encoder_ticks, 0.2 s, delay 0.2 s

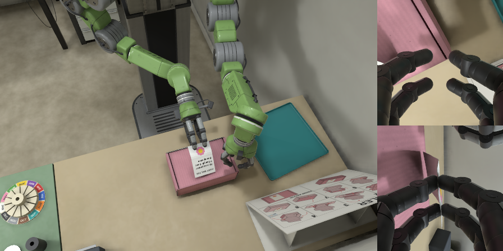R joints -39 -56 85 64 -42 -53 75, 535 -22 925, 93 0 -36, 36 1 93, 0, tips 18 -7 146, 18 4 146, -18 7 146, -18 -5 147. L joints -12 28 43 42 123 144 15, 623 80 921, 4 0 -100, 51 86 2, 16, tips 18 16 146, 18 -16 147, -18 -16 147, -18 16 146. Torso joints 669. Base. Camera 925 -188 1826, -46 15 -88, 30 95 1
1607,1408,3019,2782,1574,1448,2905,0,18,-7,146,18,4,146,-18,7,146,-18,-5,147,1906,2368,2535,2529,3443,3685,2215,16,18,16,146,18,-16,147,-18,-16,147,-18,16,146,669,0,0,2048

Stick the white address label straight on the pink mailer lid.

1610,1409,3019,2780,1577,1451,2902,0,18,2,142,18,-12,138,-18,-10,138,-18,12,138,1906,2367,2536,2530,3443,3685,2215,16,18,17,147,18,-16,147,-18,-16,147,-18,16,146,669,0,0,2048
